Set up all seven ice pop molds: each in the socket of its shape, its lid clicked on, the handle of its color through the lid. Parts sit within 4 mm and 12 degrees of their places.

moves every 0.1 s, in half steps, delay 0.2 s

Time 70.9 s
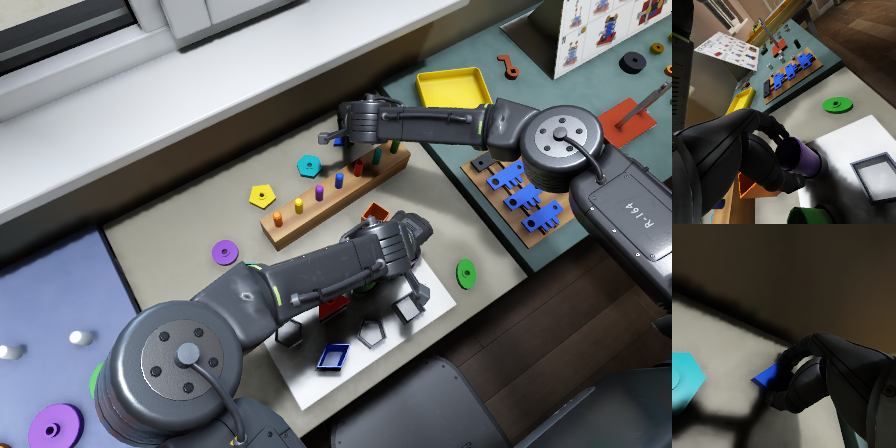C568 R515689379500600500486500599036t513516604i520564605m505564605r492535547l482535543e581615323 L540670307501600498433500426050t512492605i520430605m506430605r492465550l482466545e473588252

R513368455500484500500t503531489e557404521 L421430502500486500500r500500502
R510384443501472498500t503530491i499485497e556416516 L390462502500480500500r500500502
R504416433499460497500t503528491i499486497m499486496 L371490504499476502500t500501500l500500502
R499448428498452499500t502526492m499487496 L364506505501474503500
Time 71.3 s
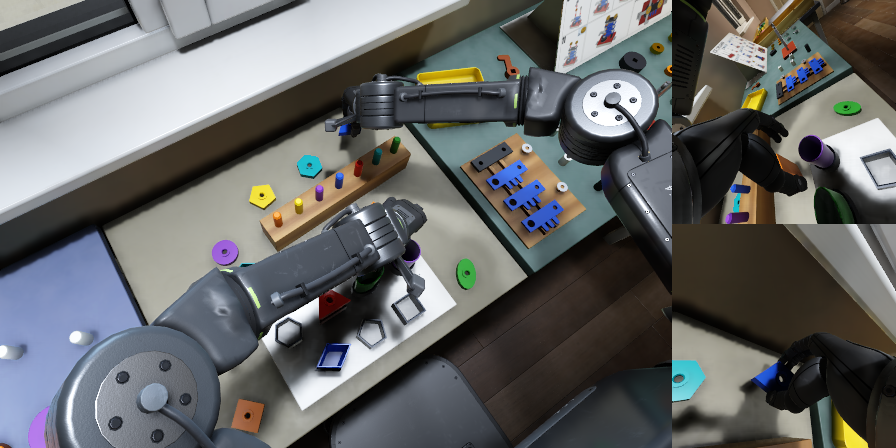C568 R517671374499600500481499598035t513516604i519564605m506564605r491536547l482535543e589603327 L532658307501600498436500423057t513496605i520426605m506426605r492466554l482467548e470578246

R497472429498450499500t502524493i499488498m499488497 L361514506501474503500
R497484429498448499500t502523494m499489497 L361514506501474503500e455528442
R496490431500448500500t502522494i499489498 L361514506502474501500e457540443
R496492431500448500500t502521495 L362514504502474501500e458550444
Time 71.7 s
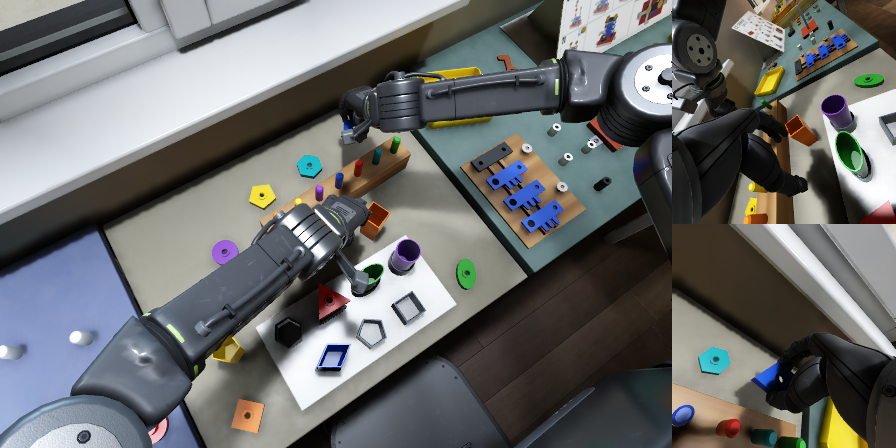C568 R517663363500600500457500590036t513516604i520564605m505564605r491536547l482535543e598595328 L510658309501600499448500415058t513496605i520426605m506426605r492466555l482467550e461580235

R496492431499448502500i499489498m500490497 L362516504501476503500e463554448
R496494431497448501500t502522494m500489497 L362516504499476502500e472546457
R494494430497448501500t502524494i499488498 L362518504499474502500e479538465
R495494433498448499500t502526492i499487497m500488496 L368528507502474501500e485536475
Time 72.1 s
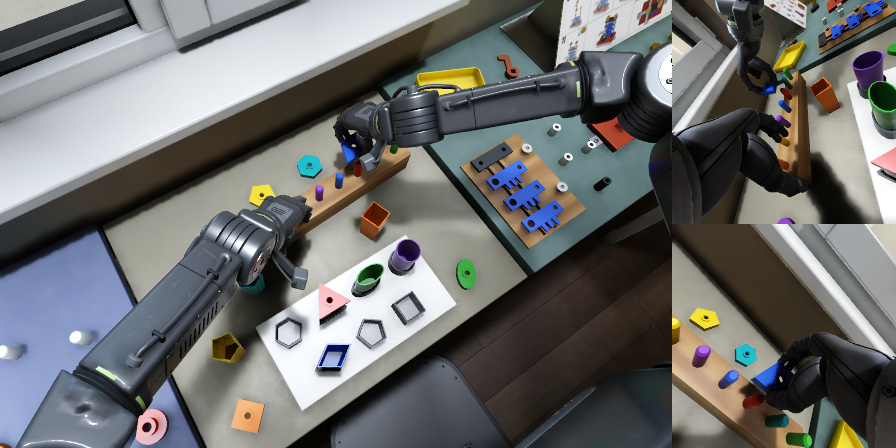C568 R516661352500600501433499574036t513516604i520564605m505564605r491536547l482535543e603593329 L488661310501600500460500408058t513496605i520426605m506426605r492466555l482467550e454587226

R496492431500448500500t502528491i499485497m500486496 L375546506501476503500
R496492431500448500500t502529491 L394570504501480503500
R495492433499448502500e507490499 L419592503501486503500
R495494433497448501500t503529491 L448594501501490503500
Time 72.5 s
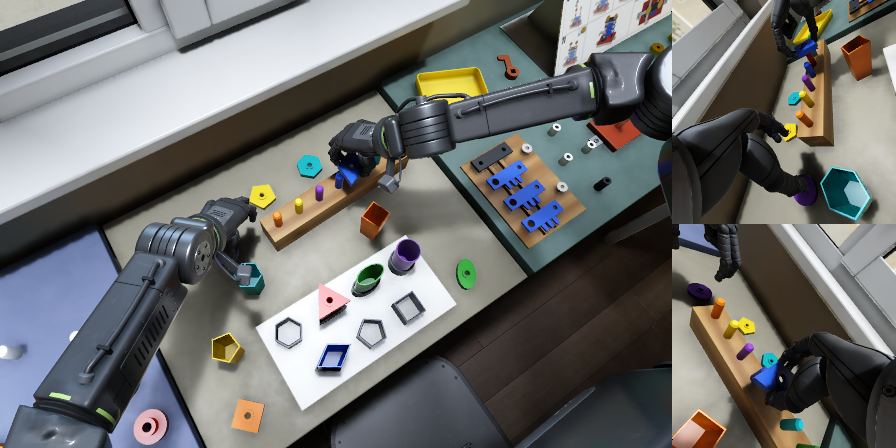C568 R515661341500600501415500552036t512516604i520564605m506564605r491536547l482535543e607592329 L466666311501600500473500404058t513496605i520426605m506426605r492466555l482467550e451593221

R495494433498448499500t503528491i498486497 L475582501
R496494431498448499500t503526492i498487497m499487496 L493556501
R498492432500450500500 L500530500
R498492432499450502500t503525493i499488498m499488497
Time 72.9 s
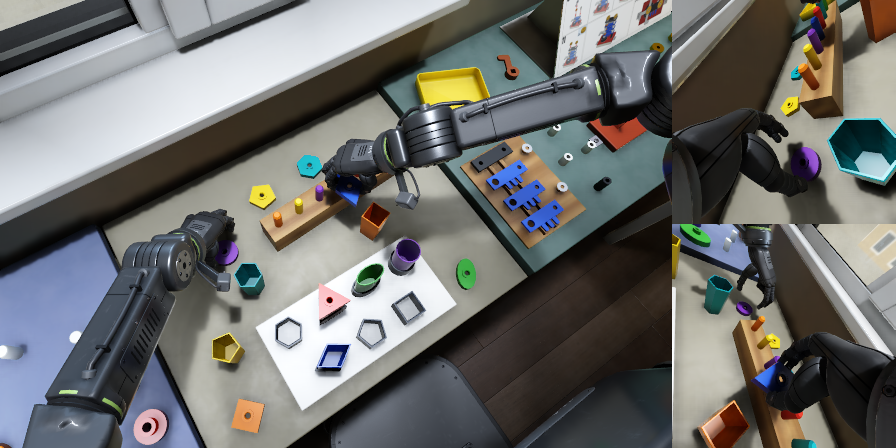C568 R514660331500600500403500525036t512516604i520564605m506564605r491536547l482535543e608590329 L457681311500600499478499402058t513496605i520426605m506426605r492466555l482467550e451603222

R497494434499450502500
R496494431500448500500
R496494431500448500500
R496494431500448500500
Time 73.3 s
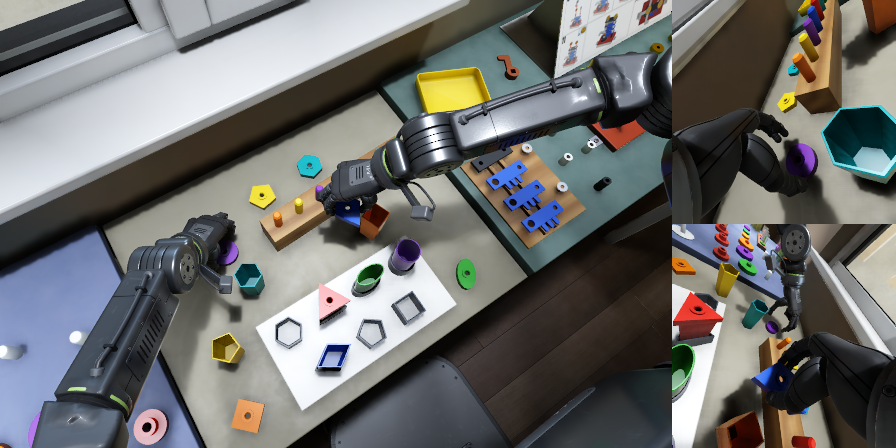C568 R513659320500600500400500497036t513516604i520565605m505564605r491536547l482535543e607591329 L457683311500600500478500402058t513496605i520426605m506426605r492466555l482467550e451605223

R496494431498448499500e478518500
R495492433498448499500
R495492433498448499500
R495492433499448502500
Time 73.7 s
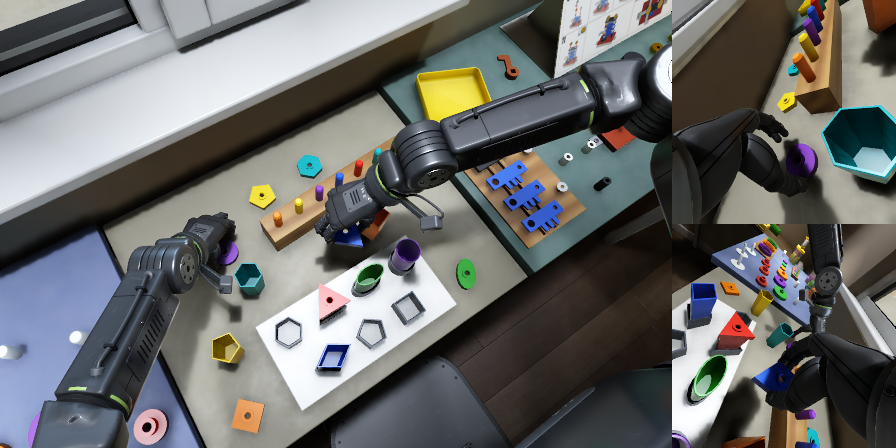C568 R512658309500600500405500468036t513516604i520565605m505564605r491536547l482535543e605593329 L457683311500600500478500402058t513496605i520426605m506426605r492466555l482467550e451605223

R496494431499448502500
R496494431499448502500
R496494431500448500500
R495494433500448500500e455516491
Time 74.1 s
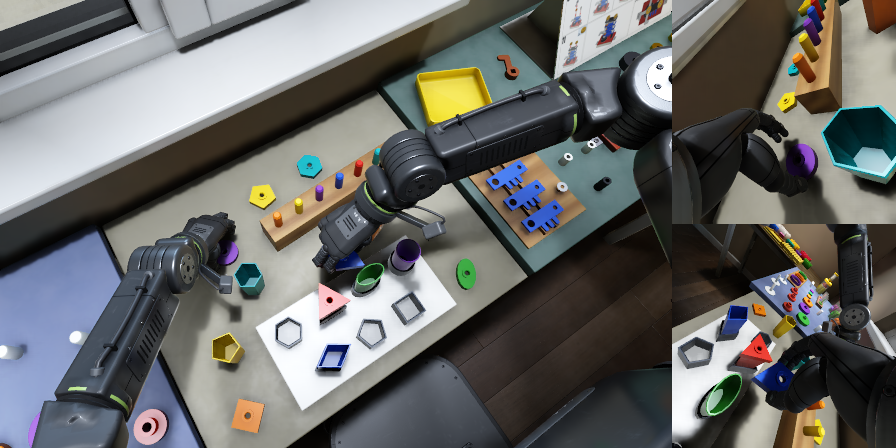C568 R511657298500600500418500443036t513516604i520565605m505564605r491536547l482535543e600596329 L457683311500600500478500402058t513496605i520426605m506426605r492466555l482467550e451605223

R495494433500448500500
R495492433498450499500
R498492432498450499500
R498494432498450499500
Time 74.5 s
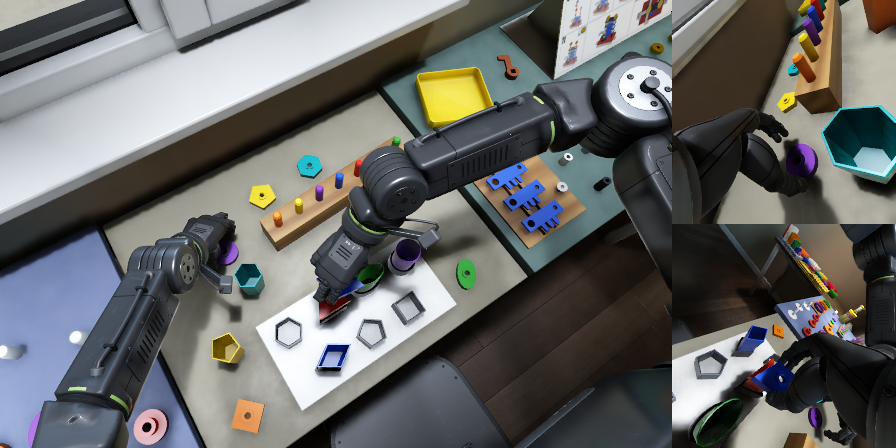C568 R510656288500600501438500421036t513516604i520565605m505564605r491536547l482535543e593599328 L457683311500600500478500402058t513496605i520426605m506426605r492466555l482467550e451605223

R497494434500448500500
R496494431500448500500
R496494431499448502500e439510475
R497498434499450502500
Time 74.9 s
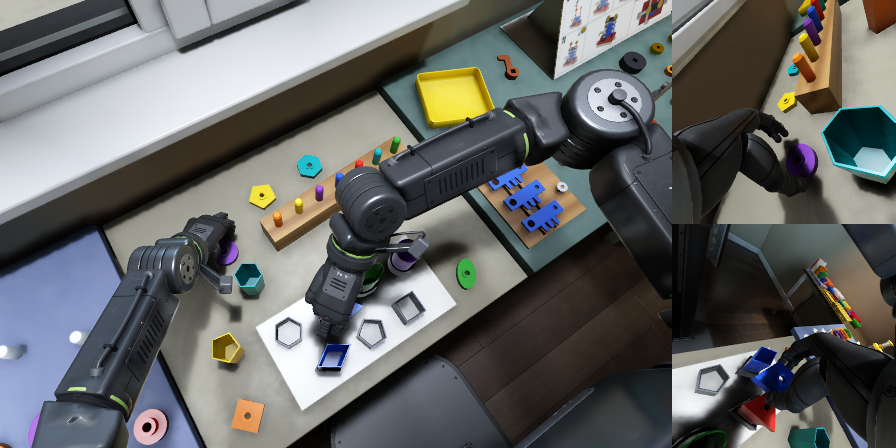C568 R509655277500600500463500407036t513516604i520565605m505564605r491536547l482535543e585602325 L457683311500600500478500402058t513496605i520426605m506426605r492466555l482467550e451605223

R498508437499450502500
R498522445500460500500
R500536464500472500500
R501536480
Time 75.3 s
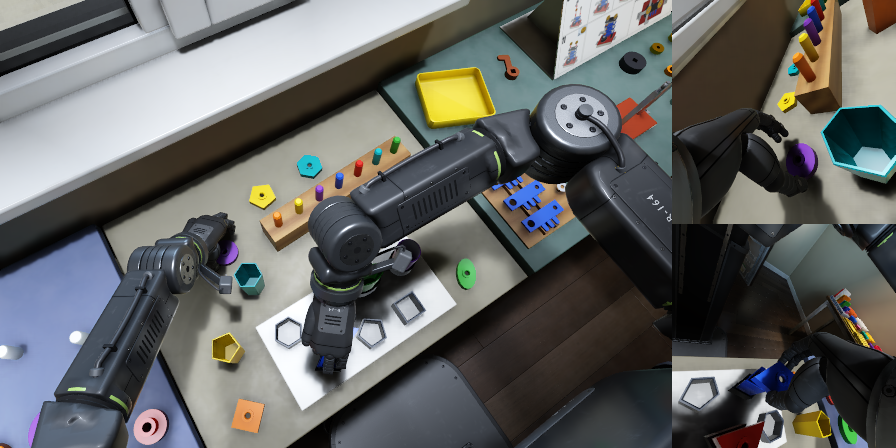C568 R508656266500600500491500400036t513516604i520565605m505564605r491536547l482535543e576604321 L457683311500600500478500402058t513496605i520426605m506426605r492466555l482467550e451605223

R504526493
hold
hold
hold
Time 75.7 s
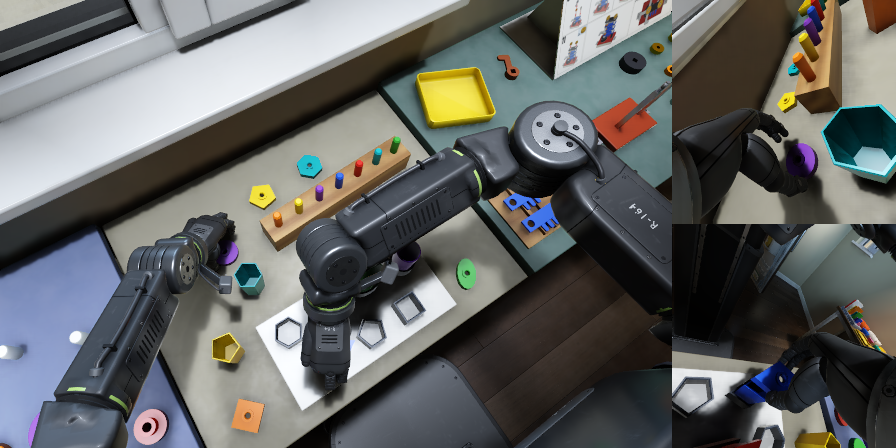C568 R508661263500600500500500400036t513516604i520565605m505564605r491536547l482535543e571608318 L457683311500600500478500402058t513496605i520426605m506426605r492466555l482467550e451605223

Rt501524493m500488496
hold
hold
L504498500
R504498502 L506496501
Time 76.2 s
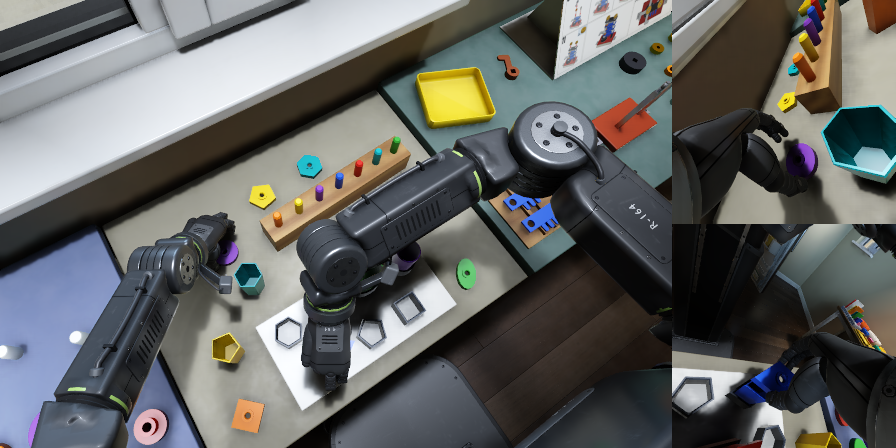C568 R508661263500600500499500400036t512516604i520565605m505564605r491536547l482535543e571608318 L457683311500600500478500402058t513496605i520426605m506426605r492466555l482467550e451605223

hold
hold
Rt502525493m500487496
hold
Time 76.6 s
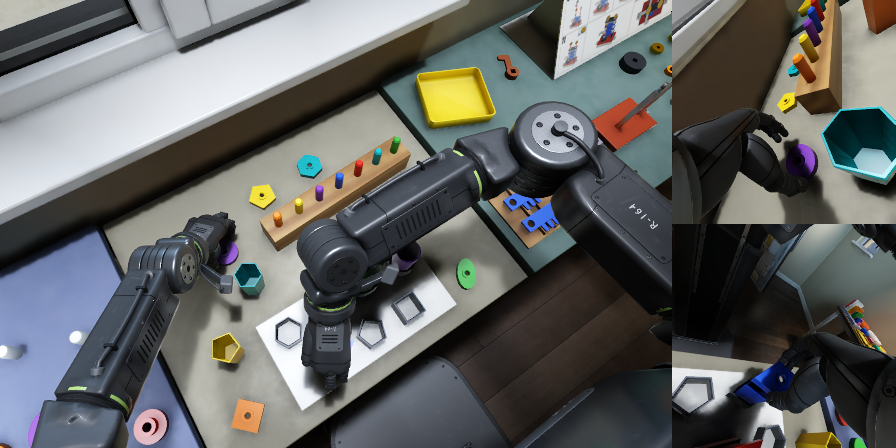C568 R508661263500600500499500400036t512516604i520564605m505564605r491536547l482535543e571608318 L457683311500600500478500402058t513496605i520426605m506426605r492466555l482467550e451605223

hold
R504512500 L500512500
R505526503497500501500 L497528501t500497500i500503500m500503500
R505534503e504520500 L497540501t500492500i500509500m500508500
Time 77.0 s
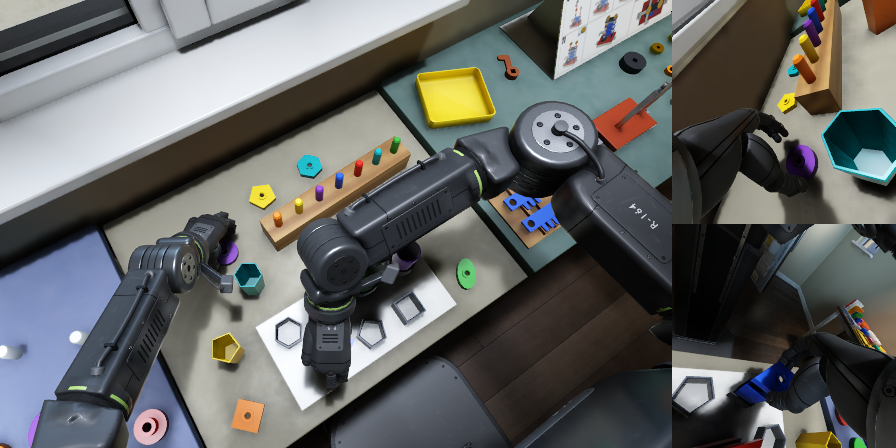C568 R508661263500600500499500400036t512516604i520564605m506564605r491536547l482535543e571608318 L457683311500600500478500402058t513496605i520426605m506426605r492466555l482467550e451605223

R504534502t503529491i499485497m499485495e501518498 L500542500t500496500i500502500m500502500
R502530501t505539483i498479494m499480492e499514497 L503530499t501483499i499508500m500508499r500500499l500500499
R503528499t505541482m499479492e499516497 Lt500498500i500503500m500503500r500500501l501500500
R503524499t506542481i498477494m499478492e499516497 Lt500501500i500502500m500505500
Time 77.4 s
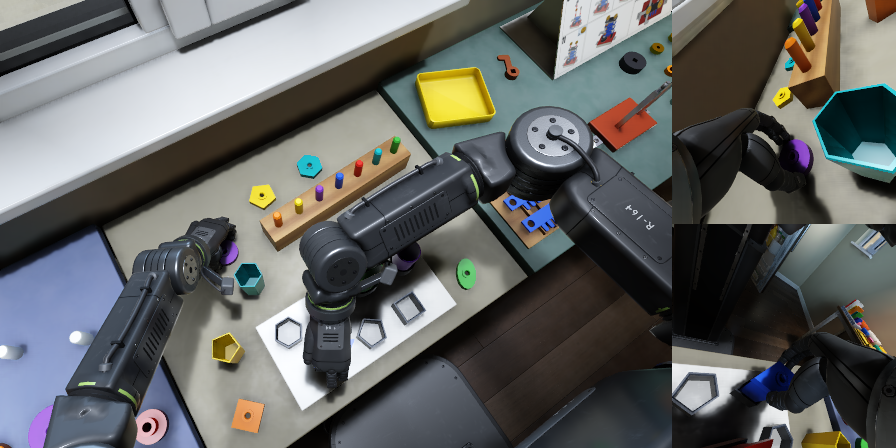C568 R508666264500600499499499400036t512516604i520564605m506564605r491536547l482535543e572611318 L457689312500600500478500402048t513491605i520431605m506430605r492466555l482467550e452608224

R503522499e499514497 Lt500487498i499507499m500506499r500500499
Lt502468492i499514498m499513497r500500497l500500498
Lt504456484i498520496m499518495
Lm499518494
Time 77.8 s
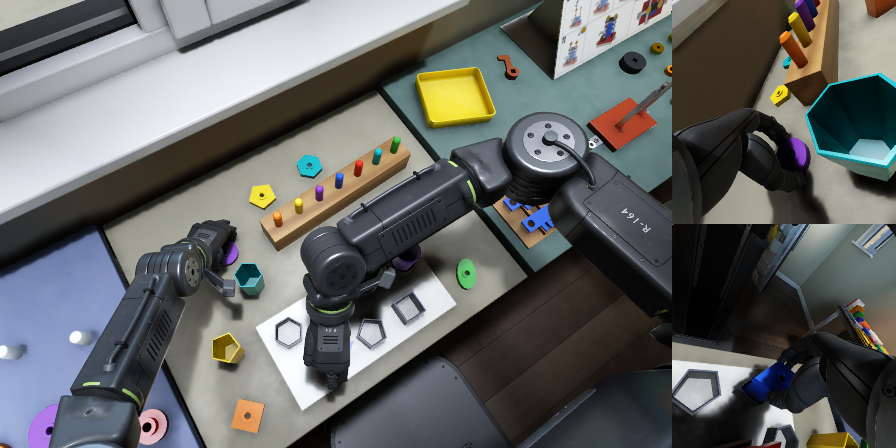C568 R508669263499600499499499400035t512517604i521564605m507564605r491536547l482535543e571613318 L457690312500600500478500402044t513490604i520433605m506433605r492466555l483467550e452610225

Li498522495m500520494r500500498l501500498
Lt504464488i498520496m500519495r500500498
Lt503469491i498517497m501516496r500500498l501500498
R504506502t503523494i498488498m499488497 Lt502478495i498512498m500511497r500500498l500500498
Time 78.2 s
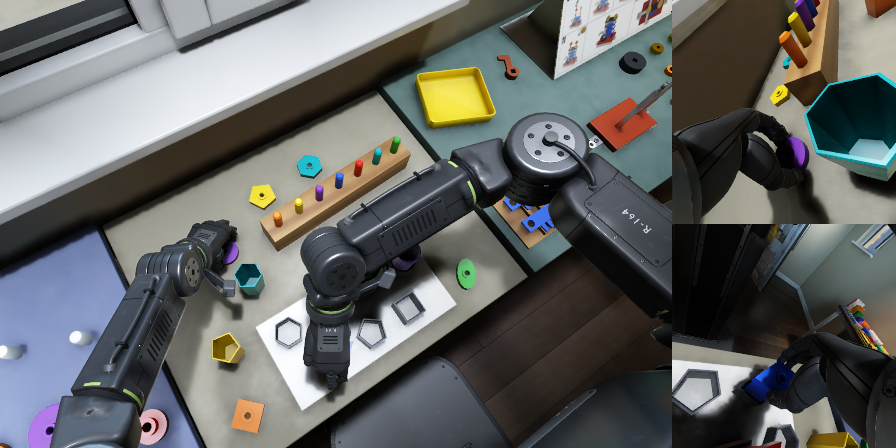C568 R508669263499600499499499400035t512517604i521564605m507564605r491536547l482535543e571613318 L457690312500600500478500402041t513487604i521433605m504433605r492466552l483467547e452610225

R504498502t500499500i500499500m500499500 Lt501484497i499509499m501508498r500500498
R504494502i500501500m500501500 Lt501488498i499507499m500506499r500500498l500500498
Rt500499500i500502500m500501500 Lt501490499i499506500m501505500r500499498
R503494499t500499500i500502500m500502500 Lt501488498m500506499l500499499
Rt500498500i500502500m500502500 Lt502480497i499510499m500509498
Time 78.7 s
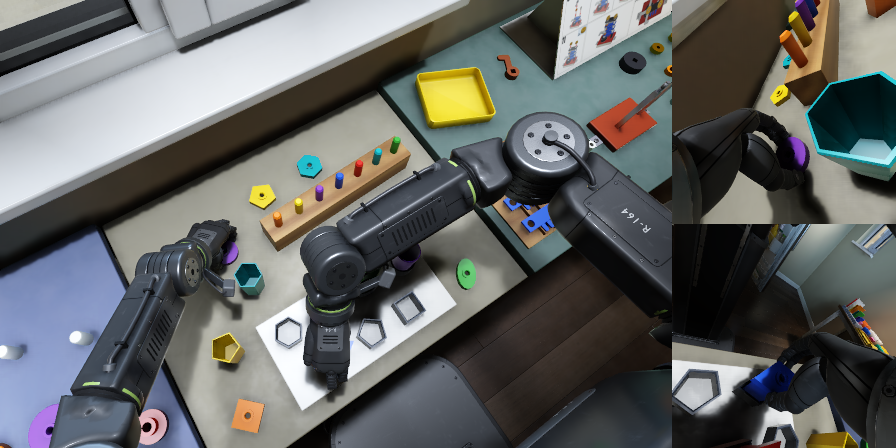C568 R508669264500600499499499400039t512514604i521566605m507566605r491536547l482535543e571613318 L457690312500600500478500402043t512489604i520433605m505433605r492466549l482467544e452610225

Rt500490500i500507500m500509500r500499503l500499503 Lt503470493i498515498m500514497r499499499
Rt500492500m499508500 Lt504465490i498518497m500516496l500499500
R503490499t500495500i499503500m499504500r500498506l500498505 L503490499l500499499
R503476499m499499500r500499503 L503474499t503467491i498517497r500499499
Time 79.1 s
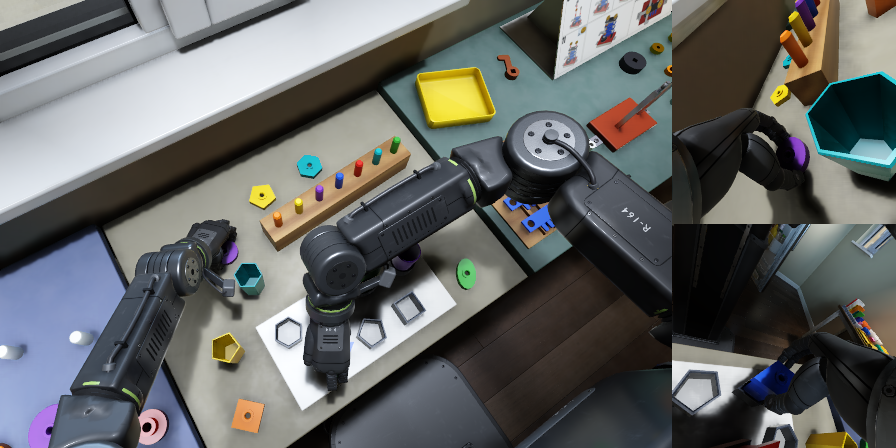C568 R508668263500600499499499400049t512509605i521570606m507571605r491535548l482534544e571612318 L457690312500600500478500402042t513488604i520433605m505433605r492465548l482466544e452610225

R517464506t500495500i499505500m499504500l500500503 L504444500t503470492i498516497m499515496e495466496
R542456523500502500500t500492500i500508500m499507500r500500502l501500501 L507406499t502473493i499514497m500513496
R574470540l501500501e574480540 L524382496500502500500t502477495i499512498m500511497
R597496556l501500501e595486547 L551372496500504500500t502480496i499510498m500509498
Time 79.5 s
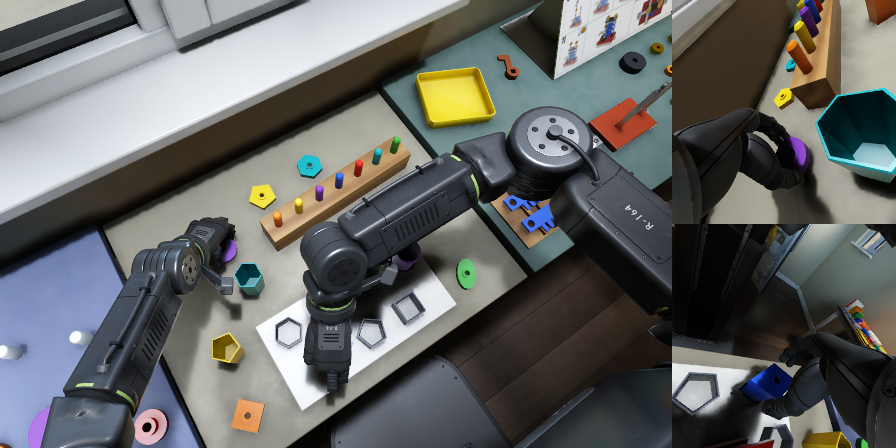C568 R509665264500600499499499400058t512504605i520575606m506575605r491534552l481533548e572611319 L456686312500600500478500402042t513488605i520433606m505433605r491464547l482465543e452608224

R609522564500502500500m500501500r500500502l500500501 L581390493500508500500t501482497i499509499m500508499e503424490
R616538568l500500501 L611418492500510500500t501483497i499508499m500507499
R618542569501502498500 L633448492498512499500e512454517
R619546567501502498500 L647472492498512499500t501480497i498510499m500509498e515474529
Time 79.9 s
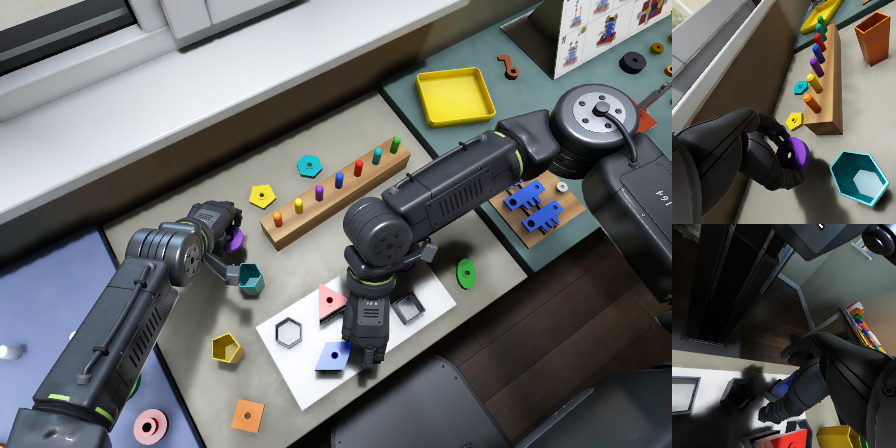C568 R523664273499600499498499400069t512498604i520580606m505580605r491534554l482533549e585608325 L464667311499600500476500403043t513488605i520433605m505433605r491464547l482465543e451596221

R619546567501502498500 L652486490498514499500t502476495i498513498m500512497e520480541
R618546569501502498500 L652494490501514498500t502473494i498514498m500513497e525482550
R618544569501502498500 L653496488501514498500t502472493i499515498m500514496
R620544570501502498500 L653496488501514498500
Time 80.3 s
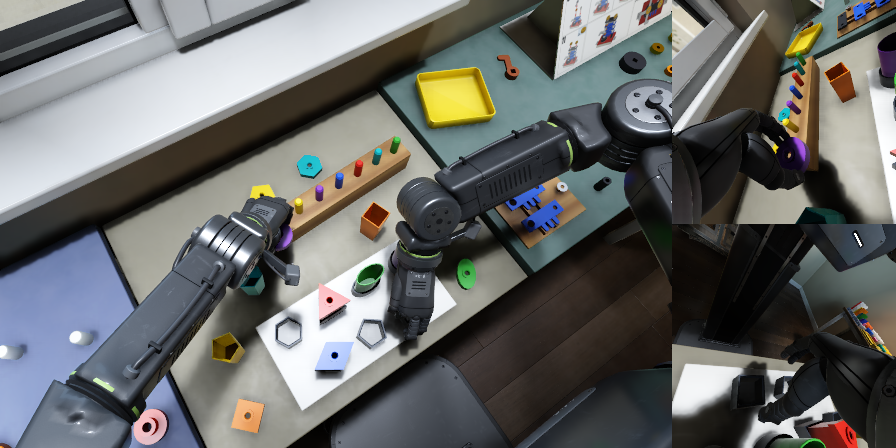C568 R542671284499600499497499400069t512498604i520580606m505580605r491534555l482533550e606610330 L487662310499600500469500405042t513488605i520433605m505433605r491464547l482465543e453589224

R616544568501502498500 L653496488500514500500m500513496
R615544565501502498500 L651496487500514500500t502473494i498514498
R602538556 L650496489501514498500t502474494i498513498m500512497e548504575
R579530543 L647494490501514498500t502476494i498512498m500511497
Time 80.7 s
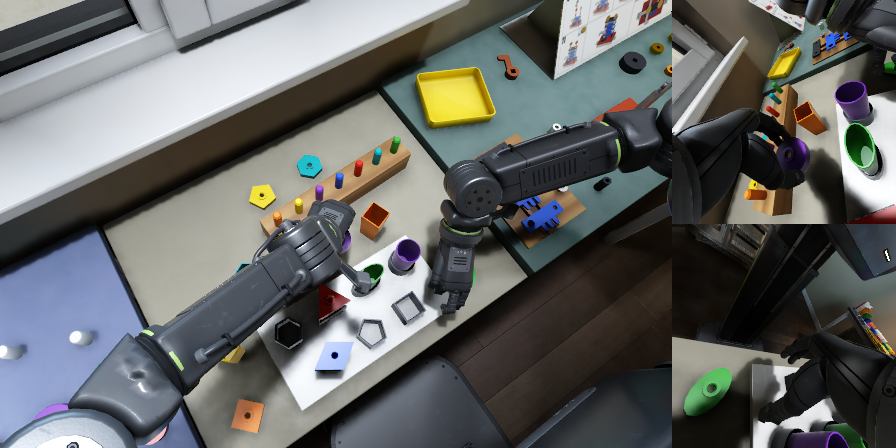C568 R560678295499600499495499400069t512498604i520580606m505580605r491534555l482533550e626612328 L512661309499600500462500407042t513488605i521433605m505433605r491464547l482465543e458587233

R551520527 L630494490501512498500t501477495i498511498m500510498
R526510515 L601496489t501478496
L564498491501506498500t501479496m500509498
L534498494
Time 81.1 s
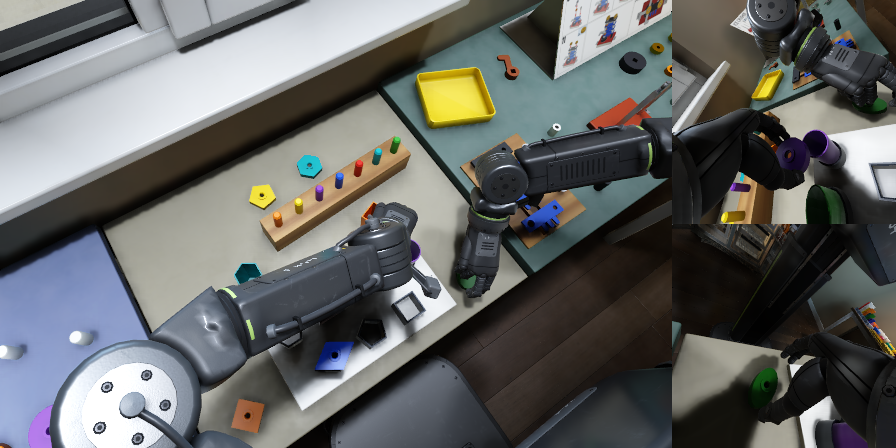C568 R573683302499600499495499400069t512498604i520580606m505580605r491534555l482533550e639613325 L535661307499600500455500410042t513488605i520433605m505433605r491464547l482465543e466588245

hold
Lt501476495m500511497
Lt502475494i499512498
Lm500512497
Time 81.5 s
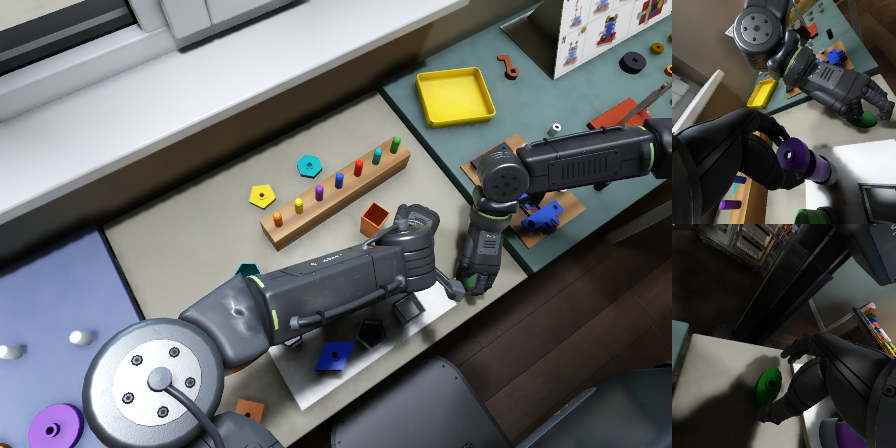C568 R574683303500600499495499400069t512498604i520580606m505580605r491534555l482533550e640613324 L541661307500600500454500411043t513488605i519433605m505433605r491464547l482465543e470589250

Li499513498
Lt502475494
R497498496 L497500496
L495500496
R495500496 Lt501476495i499512498m500511497
R497500496
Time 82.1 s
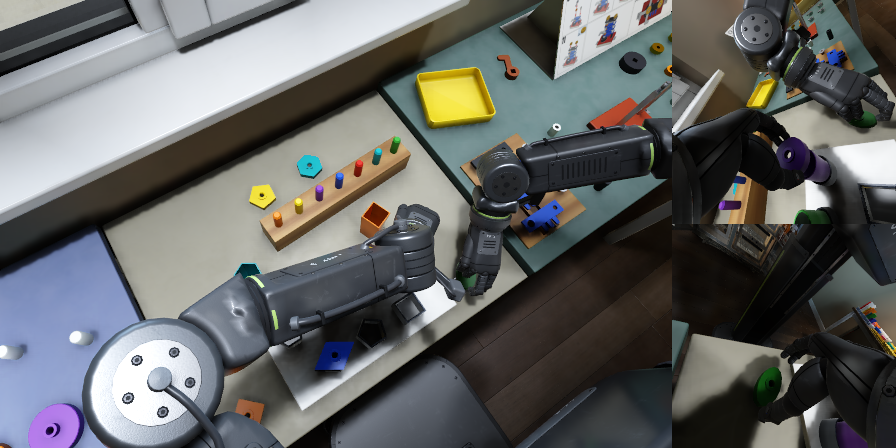C568 R574683303500600500495500400069t512498604i520580606m505580605r491534555l482533550e640613324 L541661307500600500454500411042t513488605i520433605m505433605r491464547l482465543e470589250

hold
Lt501478495
Lt502478496i498511499m500510498
L499500497t502479496
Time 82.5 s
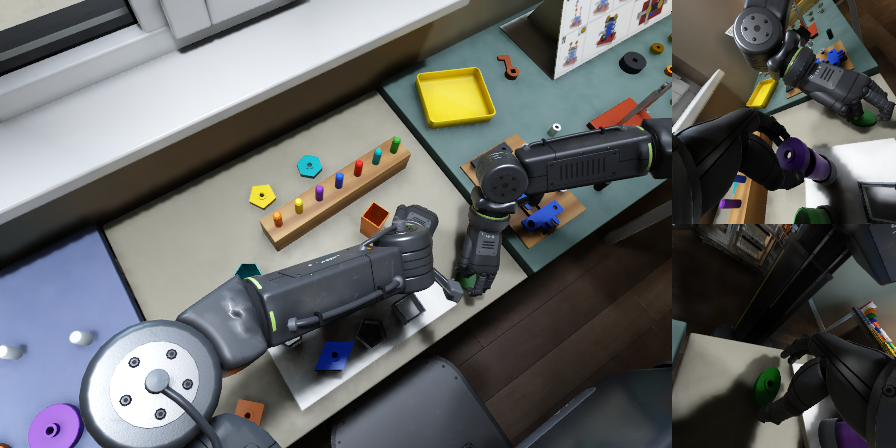C568 R573683303500600500495500400069t512498604i520580606m505580605r491534555l482533550e640613324 L540661307500600500454500411042t512488605i520433605m505433605r491464547l482465543e469589249

R499510497e492500503 L499510497
R498524499t500502500i500499500m500498500e487502505 L499522497
R496538498t500507500i500494500m500492500e482512505 L500532496t502477495m500511497
R498542499t500508500i500493500 L499534497t502475494i499513498m500512497
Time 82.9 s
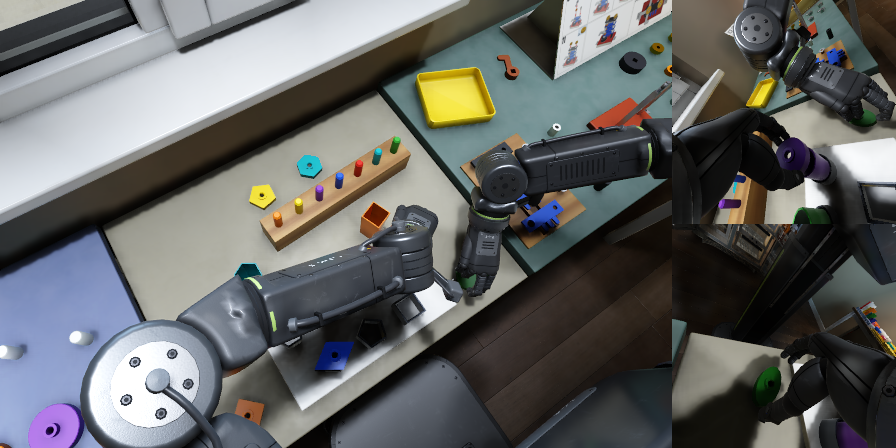C568 R573684303500600500495500400069t512498604i520580606m505580605r491534555l482533550e640613324 L540662307500600500454500411043t513488605i520433606m505433605r491464547l482465543e469589249

R499532497t501509500i499496500m500496500 L499530497t504463487i498520495m500518494
R501518498t500501500i499500500m500499500 L499526497t504457483i498523494m500521492
Rt500501500i499500500m500499500 L499524497t505457483i498524494m500522492
Rt501518499i500490500m500490499r500500499l501500499 L499522497
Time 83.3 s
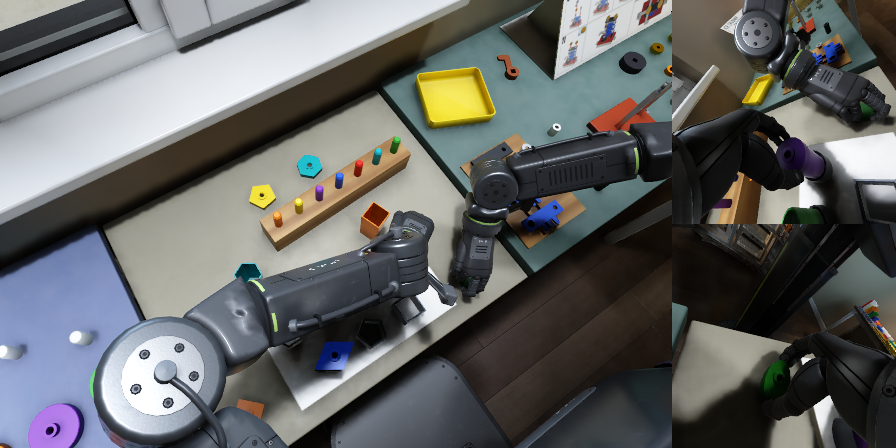C568 R573690303500600499495499400056t512505604i520574606m505574605r491534555l482533550e638615325 L540667307500600500454500411042t513488604i520433605m505433605r491464547l482465543e469593250

Rt502534493i499482499m500483497r500500497l501500498 L499518497t505456482
Rt504544487i499477497m500478495
Rt503541488m500480495l501500498
Rt503539489m500479495r500500498l501500498
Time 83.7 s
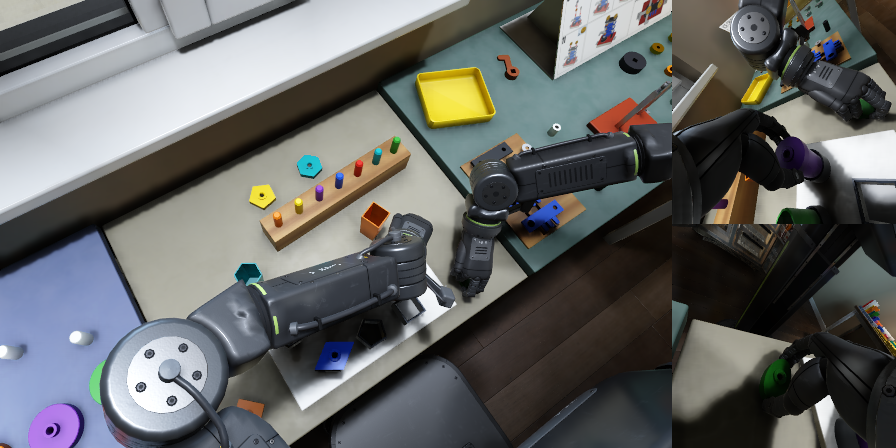C568 R573691303500600500495500400051t513508605i520573606m505572605r491534553l482533549e637616325 L540669307500600501454501411041t513488605i521434605m506434605r491464547l482465543e469596251

Rt502533491i498481497m500483496r500500498
Rt502525495i497486499m500488498r500500498l500500498
Rt502518498i497490500m501492499r500500498l500500498
Rt502512499i497493500m501494499r500500498
Rt502509500i498494500m501496500r500501498l500500498
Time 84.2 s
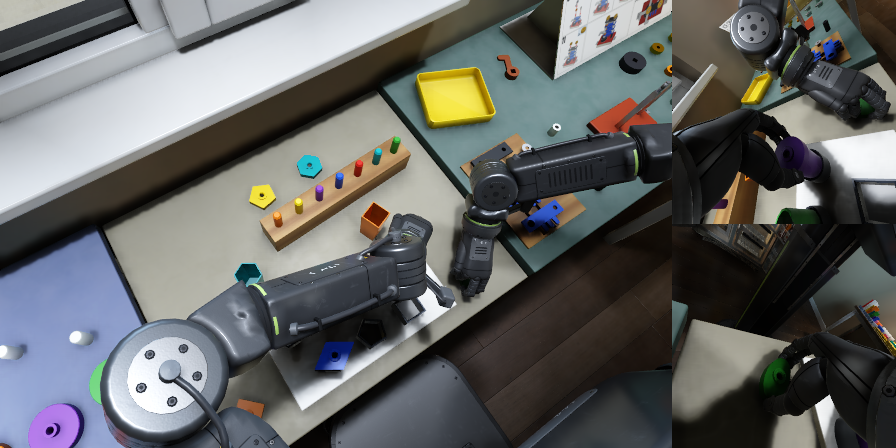C568 R573691303500600500495500400050t512509605i521573605m504570605r492534551l483533546e637616325 L540669307500600501454501411041t513488605i521434605m506434604r491464547l482465543e469596251

R500500500t501508500i499495500m501497500l500501499
Rt500512499i499493500m501495499
Rt500522497i499489499m501490498r500501500
Rt502534492i498483498m500484496r500501500l500501500
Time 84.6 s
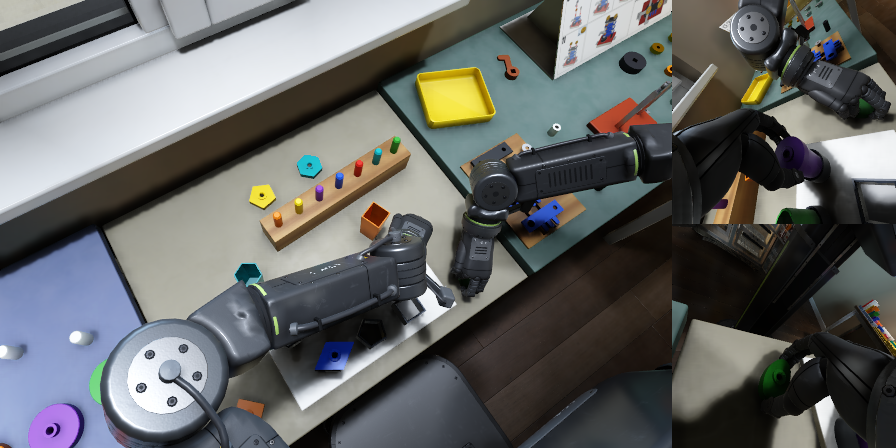C568 R573691303500600500495500400053t513506605i520573606m505571605r492534548l482534544e637616325 L540669307500600501454501411041t513488605i521434605m506434604r491464547l482465543e469596251

Rt502538490i498480498m500482496r500501499
Rt502535491i498482498m500484496l500501499
R498500499t502529494i498485498m500486497r500501499 L499508497t503472493i498514498m499513497
Rt502523496i498487499m501490498 L499498497t500495500i500503500m500503500
Rt501516498i498490499m501493499 L499492497t500501500i500499500m500499500e504488502
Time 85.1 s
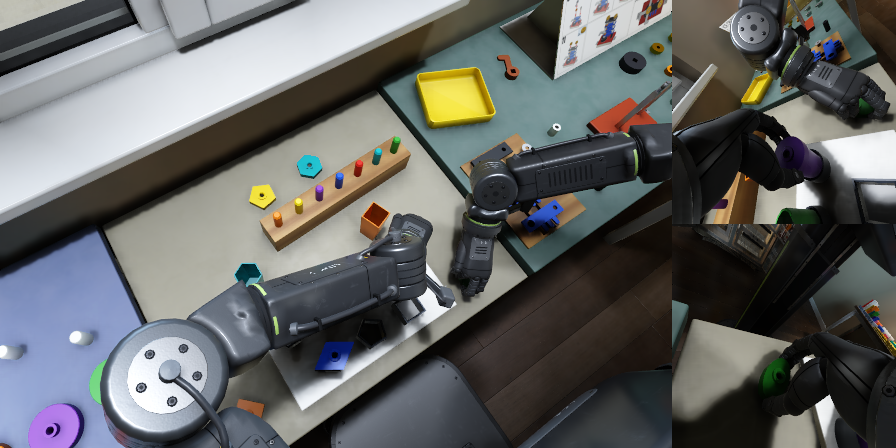C568 R573691303500600500495500400050t513509605i520573606m504570605r492535548l482535544e637616325 L540669307500600501454501411041t513488605i521434605m506434604r491464547l482465543e469596251

Rt500511499i498493500m502495499 Lt500501500i500498500
Rt500508500i498494500m502497500 Lt500501500i500498500m500498500
Rt500507500i499495500m501497500 Lt500501500i500498500m500498500
Rt500511499i499494500m501495499 Lt500508499i500493500m500493500r500500501l500500501
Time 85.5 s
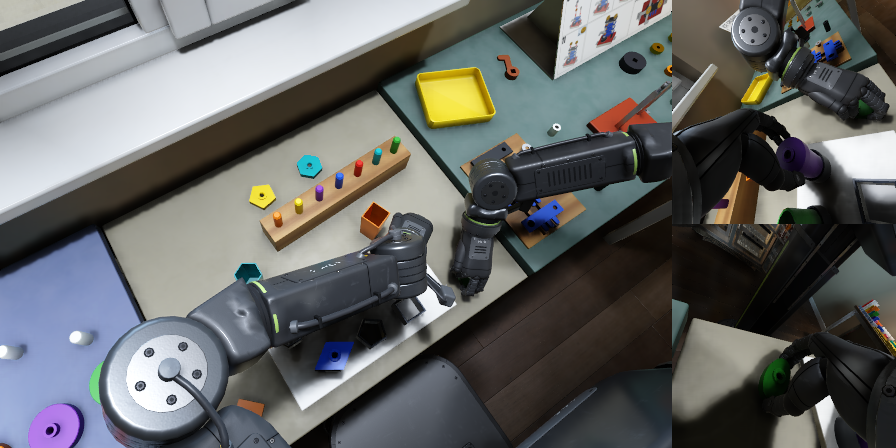C568 R573691303500600500495500400052t513508604i520573605m505571605r492536547l482535543e637616325 L540668307500600500454500411046t512490605i521432605m506432605r491464547l482465543e469595251

Rt501520498i499490500m500492499r500500501l500500501 Lt500508499i499491500m500490500r500501503l500501503
R501494498t502530494i498485499m500486497 L497492496t500506500i499494500m499493501r500503504l501502504
R501482498t502532493i498483498m500485497 L497478496t500501500i499499500m499498500r500501505l500501505
R496458498500502500500r500500499l500500499 L481466493500496500500i500502500m499502500l500500503
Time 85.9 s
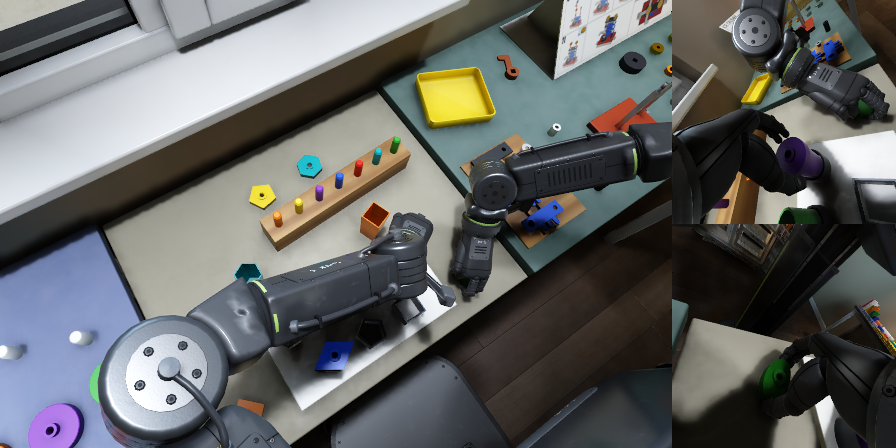C568 R573691303500600500495500400052t513507604i520573605m505571605r492536547l482535543e637616325 L540668307500600500454500411057t512496604i521426606m506426605r492465548l482465544e469594251

R490426497500506500500t502527495i498485499m501488498 L445464489500488500500r500500503l500500502
R478400494501512498500t501522496i498487499m501490498 L406470483500480500500t500495500i500503500m500504500r500500503l501500502
R457390492501522498500t501516498i498490500m501493499 L375480477500474500500i500501500m500502500e439482415
R439400488501532498500t501511499i498493500m501495499e484462510 L361488474500470500500t501482499i499507500m500508499r500499500l501500500e439484406
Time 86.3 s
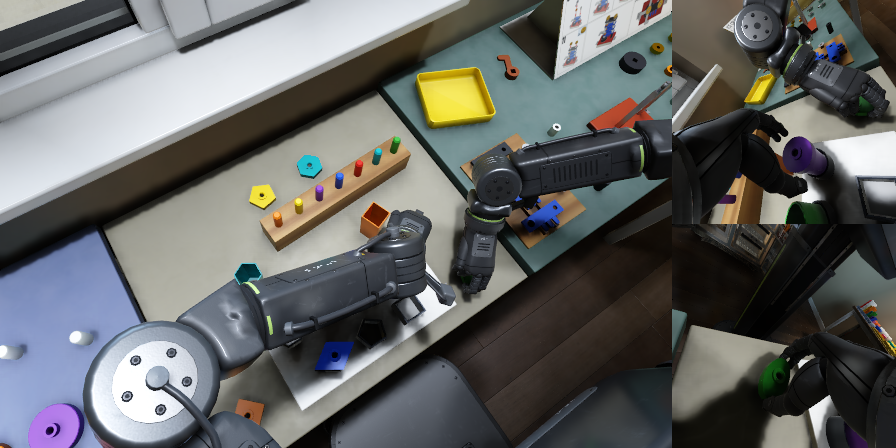C568 R572686303500600499494499400050t513509605i520573605m505570605r492536548l481535543e639614325 L537664306500600500456500410060t512497604i520425605m505424605r492466553l482467548e467591248

R424422487500540500500t501509500i498494500m501497500 L357492474500470500500t500498500i500503500m500503500r500500501l500500501e444488401
R418442486500546500500t501508500i498495500m501497500 L357492474500468500500i500502500e452492403
R416458486499548502500t500511500i498493500m501496500l501500501 L358494475500470500500e458494404
R413466486499548502500t501518498i499490500m501492499r500500501 L357494474499468502500t500504500
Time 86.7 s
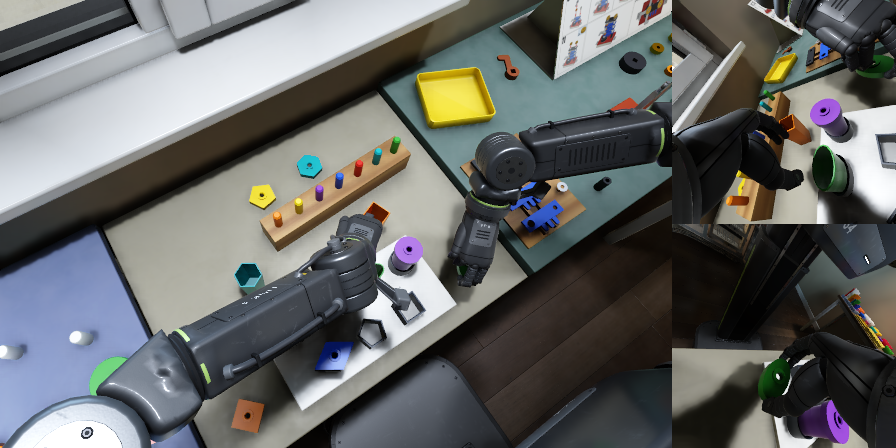C568 R564669302500600500479500402052t513507604i520573605m505571605r492536547l481535543e637608326 L516662303500600501470501405043t513486604i520430606m505430605r492466555l482467549e457589234

R413470486499548502500t501528495i499485499m500487497 L357494474499470502500
R413470486500548500500t502535492i498481498m500484496 L360496476499470502500
R413470486502548501500t502533492i498482498r499500499 L365508476500470500500e479524425
R413470486501548503500t502529494i498483498m501488497l500500499 L385520480499474502500e483532443
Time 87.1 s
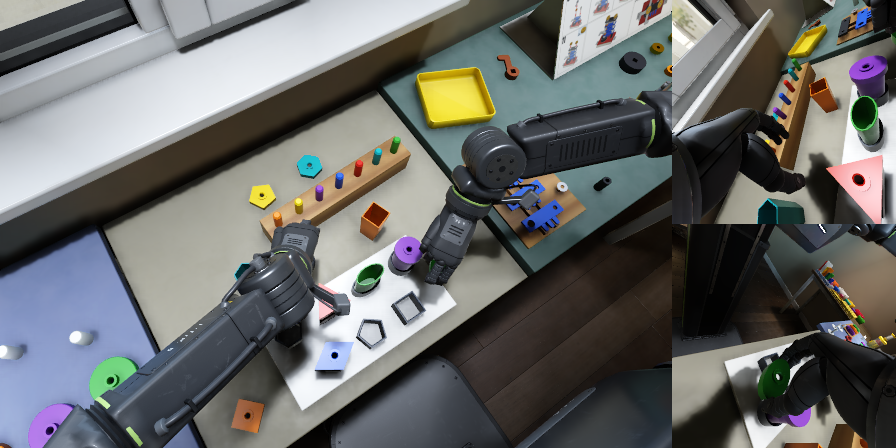C568 R550663300501600500454500411051t513508605i520573605m505570605r492536548l482535544e631605328 L493661299500600501487501401050t512492604i520429606m505429605r492466556l482467550e451588218

R413470486501548503500t502524496i498486499m501490498 L421534484
R415476487499546502500t501519497i498489499m501492498e439466506 L458538491499490502500
R419488487499546502500t501513499i498492500m501495500e434472503
R430504488499540502500t501510500i498493500m501497500e439480501 L496514498
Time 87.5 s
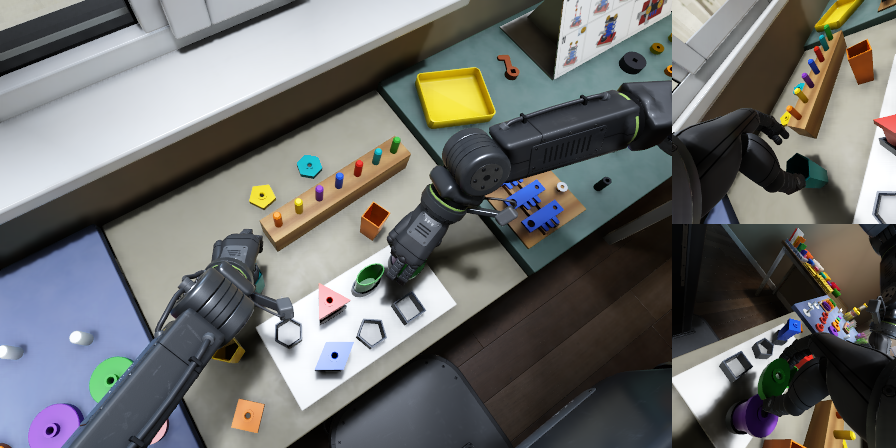C568 R536659298501600500432501427050t512508605i520573605m505569605r491536547l482535543e622602330 L474663296500600500501500400050t512492604i520429606m505429605r492466556l482467550e448592207

R453520491501528503500t501508500i498495500m501498500
R476530495t501509499i498494499m501497499l500500501
Rt501517498i498491499m501493498r500500501
Rt502527495i498485499m501488497
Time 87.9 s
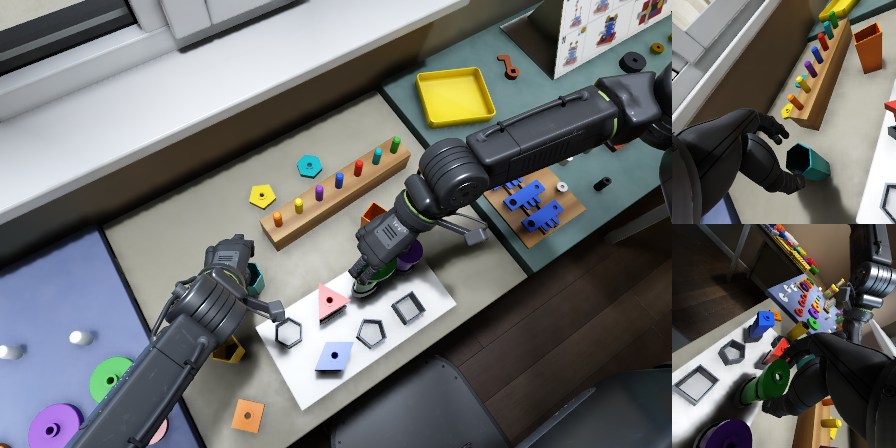C568 R524658296501600499417500444052t512507605i520573605m505570605r491536547l482535543e612598330 L471667295500600500503500400050t512492604i520429606m505429605r492466556l482467550e448594207

R501504498500500500500t502533493i498483499m500485497
Rt502529494i498484499m500487498 L503498499
R501500498t501525496i498486499m501490498r500501499l500500499
Rt501520497i498488499m501492498
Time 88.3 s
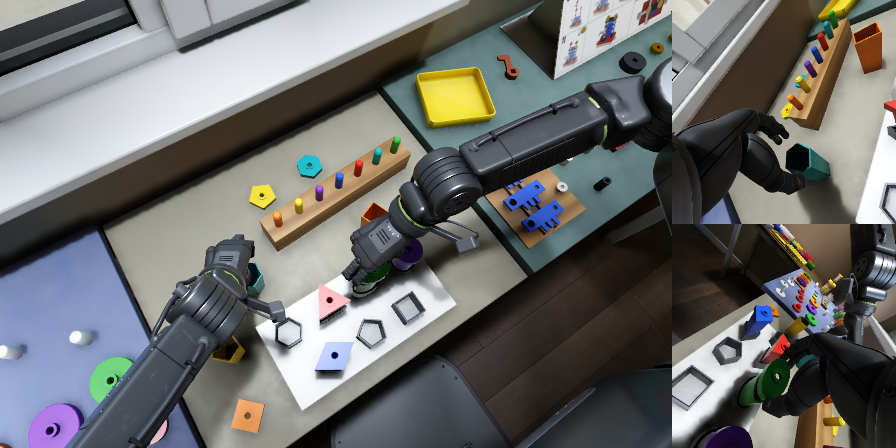C568 R523661296500600500416500446050t513508604i520573605m505569605r491536548l481535544e611599330 L472667295500600500503500400050t512492604i520429606m505429605r492466556l482467550e448594207

Rt501515498i498490500m501494499
Rt500511499i499493500m501497500 L504498500
R505498498t500509500i499494500m501498500
Rt500508500l501500500 L504498500
